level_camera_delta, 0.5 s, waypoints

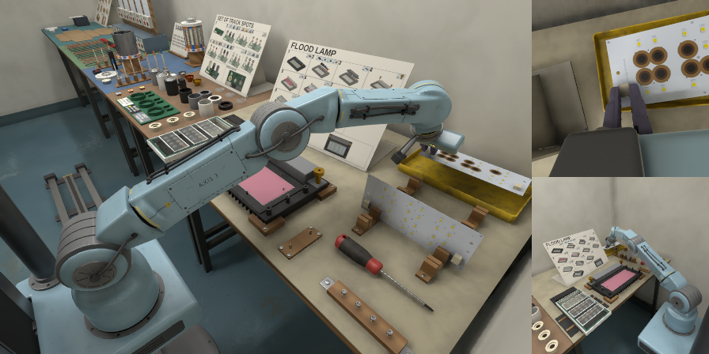R 413 420 657, 43 81 39, 68 -1 -74, 12. Base. Camera 499, -2 61 79, 100 3 0

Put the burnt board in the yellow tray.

R503517501500500499488 B500500500
